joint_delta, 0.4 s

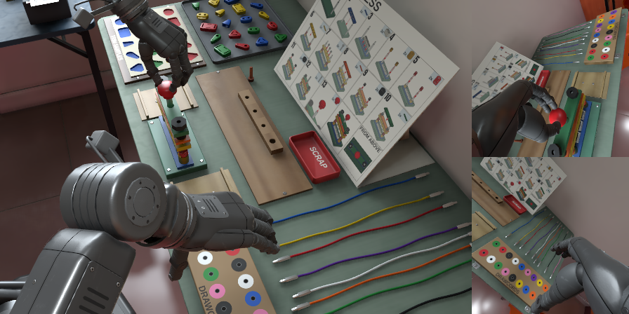R joints 127 73 -94 128 -96 74 -137, 438 -256 246, 0 0 -100, 97 25 0, 96, tips 15 -12 123, 21 106 124, 4 106 125, -13 107 122, -28 104 102. L joints 136 62 -120 126 88 -48 27, 447 176 186, 1 0 -100, -77 64 -1, 22, tips 15 -27 125, 24 -63 125, 6 -65 126, -10 -40 66, -22 -39 59. Torso joints 175. Camera 377 -574 784, 18 64 -74, 96 -28 -1

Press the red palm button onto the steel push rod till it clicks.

R500499500499500500500500 L481499493503474512512485t501492498i499503499m500504499r500500498l501500498
